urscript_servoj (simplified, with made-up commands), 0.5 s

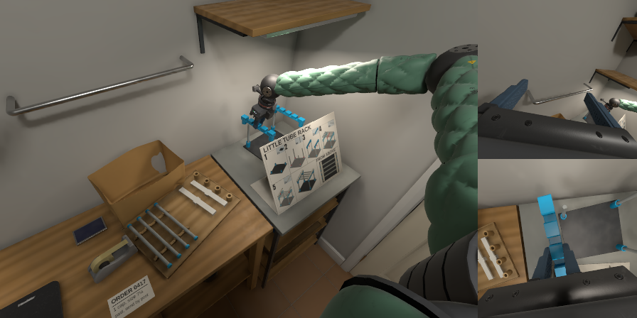R joints 92 57 -112 93 86 -55 17, 857 -412 216, 24 10 -97, 36 -93 0, 22. L joints 58 92 -43 143 35 -32 -109, 620 332 680, 91 -40 -7, -39 -92 6, 110. Torso joints 849. Base. Head -22 45. Camera 137 -30 810, 65 -26 -71, -37 -93 0
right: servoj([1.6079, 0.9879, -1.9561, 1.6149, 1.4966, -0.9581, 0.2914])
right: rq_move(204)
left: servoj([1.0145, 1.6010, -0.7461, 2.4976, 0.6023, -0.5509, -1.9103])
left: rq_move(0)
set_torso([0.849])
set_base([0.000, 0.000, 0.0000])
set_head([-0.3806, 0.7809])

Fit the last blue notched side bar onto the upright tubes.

right: servoj([1.5849, 0.9935, -1.9500, 1.5596, 1.5109, -0.9385, 0.2372])
right: rq_move(255)
left: servoj([1.0150, 1.6006, -0.7453, 2.4971, 0.6049, -0.5512, -1.9123])
set_base([0.000, 0.000, 0.0004])
set_head([-0.3788, 0.7801])
